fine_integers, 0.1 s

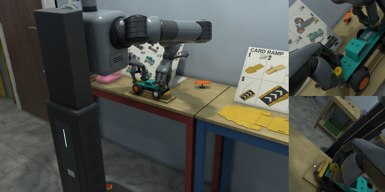R 420 -120 85, -3 1 -100, -100 -7 3, 29, tips 16 24 123, 26 70 124, 6 70 124, -13 40 66. L 414 56 84, 3 -2 -100, -94 34 -4, 30, tips 17 -24 123, 26 -70 125, 6 -70 125, -13 -40 66. Base. Camera -785 -937 673, 71 57 -41, 61 -79 -4
41998,-11970,8515,22887,-21330,-546,2912,1645,2434,12300,2560,6970,12441,560,7023,12424,-1312,4030,6634,41375,5620,8435,-17922,25577,-526,2969,1672,-2398,12316,2564,-7021,12450,560,-7012,12451,-1309,-4006,6642,0,0,0

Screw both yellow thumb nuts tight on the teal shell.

41948,-11929,8501,27101,-15480,-352,2900,1652,2444,12306,2547,6937,12438,560,6951,12427,-1325,4056,6603,41340,5446,8421,-23101,20789,-418,2951,1664,-2426,12316,2621,-7067,12451,560,-7029,12457,-1334,-4047,6603,-2,0,1
